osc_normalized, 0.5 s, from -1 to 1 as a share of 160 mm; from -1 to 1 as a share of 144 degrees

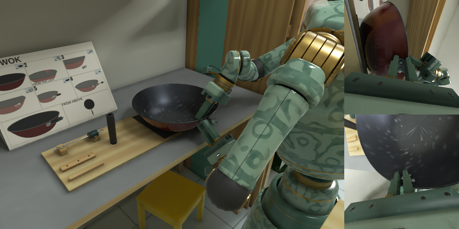R 370 156 98, 35 39 -85, 0 -91 -42, 8. L 348 173 76, 81 -20 56, -57 1 82, 16. Base. Camera 24 830 537, 49 -71 -50, -82 -57 1

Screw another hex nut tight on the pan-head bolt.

[0.000, 0.000, 0.000, 0.000, 0.000, 0.000, 0.88, 0.010, -0.006, -0.017, -0.159, 0.038, -0.111, 0.78, 0.000, 0.000, 0.000]
